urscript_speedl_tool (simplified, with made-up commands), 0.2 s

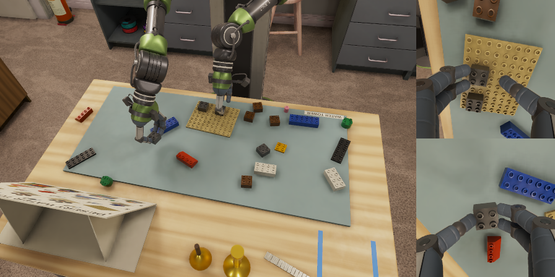R -222 741 580, 1 100 0, 54 -1 84, 25, tips 0 -20 143, 12 22 146, -12 22 146. L 3 748 704, 1 100 3, -26 3 -97, 38, tips 0 27 144, 12 -28 146, -12 -28 146. Base. Camera 816, -5 80 60, 100 6 0

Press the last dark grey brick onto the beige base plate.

right: speedl(in_tool([-0.071, 0.188, -0.018, -0.05, 0.03, -0.28]), a=5)
right: rq_move(235)
right: set_thumb([0.000, -0.005, 0.007])
right: set_index([0.000, -0.005, -0.005])
right: set_middle([0.000, -0.005, -0.005])
left: speedl(in_tool([0.130, 0.114, -0.028, -0.05, -0.04, -0.72]), a=5)
left: rq_move(163)
left: set_thumb([0.000, 0.008, 0.001])
left: set_index([0.000, 0.000, 0.000])
left: set_middle([0.000, 0.000, 0.000])
set_base([0.000, 0.000, 0.00])
